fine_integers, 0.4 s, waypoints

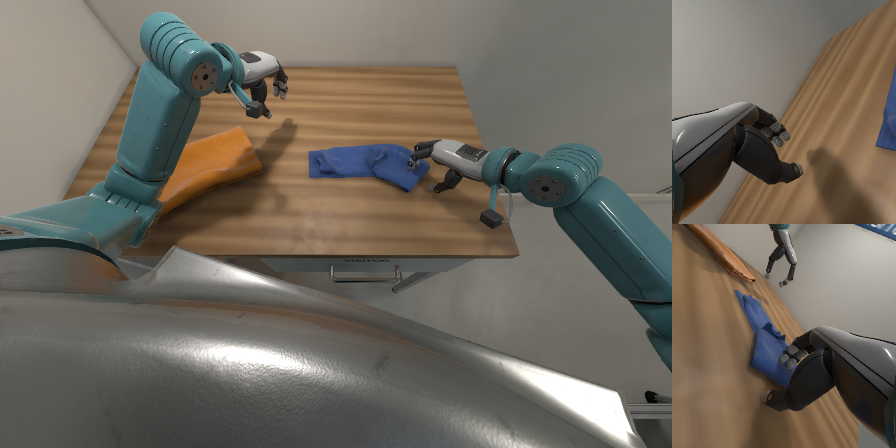R 486 -79 875, 16 25 -96, 52 80 30, 50, tips 15 15 124, 21 79 125, 4 80 125. L 532 281 938, 23 7 -97, -96 15 -22, 40, tips 15 -20 124, 21 -74 125, 4 -75 125. Base. Camera 146 17 1284, 39 12 -91, 30 -96 0
48632,-7911,87456,8542,28997,4387,4966,1485,1469,12434,2105,7914,12512,420,7957,12531,53232,28150,93792,-19013,22036,-1420,3958,1460,-1996,12450,2115,-7449,12515,408,-7458,12519,0,0,0

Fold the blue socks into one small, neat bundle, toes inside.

48590,-7837,87138,8540,29006,4379,3368,1571,2891,12211,2104,7068,12414,421,7485,12432,53247,28129,93766,-19015,22039,-1417,3976,1471,-1970,12451,2111,-7461,12496,412,-7383,12513,-5,-4,-1
